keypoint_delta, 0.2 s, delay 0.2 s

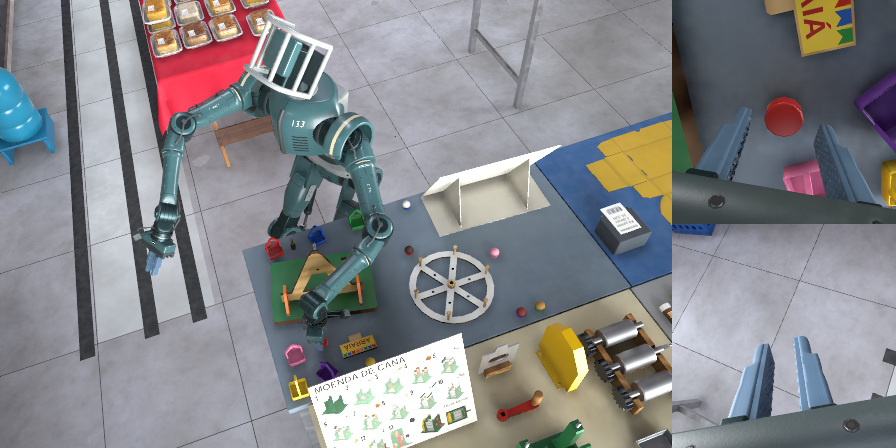R -745 1511 1009, -40 77 -50, -78 0 63, 18. L -188 1582 774, 0 100 1, -13 1 -99, 53. Base. Camera 1631, -7 79 61, 100 9 0

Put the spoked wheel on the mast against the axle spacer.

R500500500 L500526501496501501503501500 B500500500
